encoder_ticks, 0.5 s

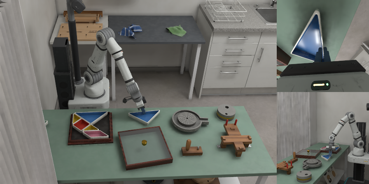R joints 48 17 127 39 28 -86, 412 -287 33, 37 4 -93, -10 99 0, 5. Torso joints 344. Base. Camera 211 -1860 1419, 8 79 -61, 100 -7 3
2589,2237,3494,2487,2371,1066,5,344,0,0,2048

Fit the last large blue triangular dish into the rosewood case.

2596,2208,3495,2455,2386,1120,0,344,0,0,2048
